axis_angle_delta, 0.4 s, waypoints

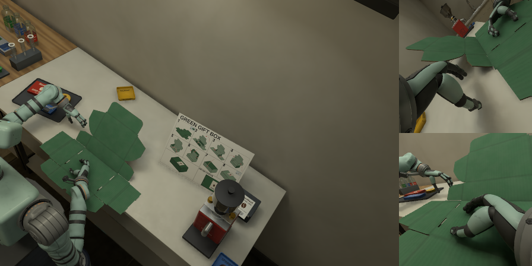R 366 48 873, 7 85 -52, 99 -1 12, 50, tips 17 11 105, 18 73 105, 7 73 105. L 537 227 902, 6 -25 -97, -22 94 -26, 66, tips 12 1 104, 17 -78 105, 3 -79 105. Base. Camera -137 -731 2316, 59 24 -77, 57 -80 19

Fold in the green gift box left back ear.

right position: 0.0 0.0 -0.6; rotation: -0.82 0.44 0.37 0.8; gripper: 5.5; thumb: -0.4 -0.5 0.0; index: 0.0 0.0 0.0; middle: -0.3 -0.1 0.0
left position: 0.4 -2.7 -0.9; rotation: 0.32 0.04 -0.95 11.3; gripper: 6.7; thumb: 0.0 0.0 0.0; index: 0.1 0.0 0.0; middle: 0.0 0.1 0.0
base: 0.0 0.1 0.0
